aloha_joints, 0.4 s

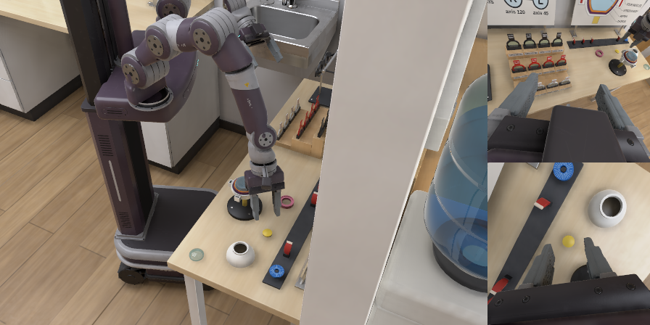R joints 31 42 13 102 -56 15 -88, 421 -458 88, 10 -30 -95, -94 -34 1, 48. L joints 3 -2 38 132 -60 -51 19, 383 51 243, 53 -65 -54, -73 -68 11, 94. Torso joints 695. Base. Camera 455 -1317 1062, -8 73 -68, 99 10 -1
[0.048, -0.032, 0.672, 2.310, -1.054, -0.898, 0.324, 1.00, 0.536, 0.735, 0.230, 1.783, -0.972, 0.255, -1.529, 0.51, 0.695, 0.000, 0.000, 0.000]

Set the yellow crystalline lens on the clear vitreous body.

[0.048, -0.033, 0.672, 2.311, -1.053, -0.898, 0.324, 1.00, 0.551, 0.785, 0.351, 1.645, -1.170, 0.215, -1.392, 0.51, 0.695, 0.000, 0.000, 0.000]
